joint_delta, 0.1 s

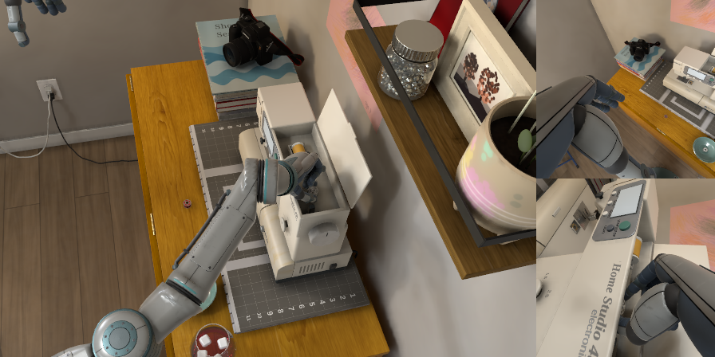R joints 101 7 99 37 -85 -64 -20, 795 -36 280, 52 -32 -79, 53 85 1, 7, tips 14 29 122, 15 67 123, 7 33 78, -8 30 71, -17 30 63. L joints 170 -17 -50 37 138 164 144, 397 198 659, 7 -36 -93, -58 -77 26, 93, tips 15 10 122, 21 -103 119, 4 -105 123, -13 -106 119, -28 -102 98. Torso joints 844. Camera 369 -548 1222, 31 50 -81, 89 -45 6

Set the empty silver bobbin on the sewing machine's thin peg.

R500500500500500500500504t501497500i500501500m500502506r500500505l500500502
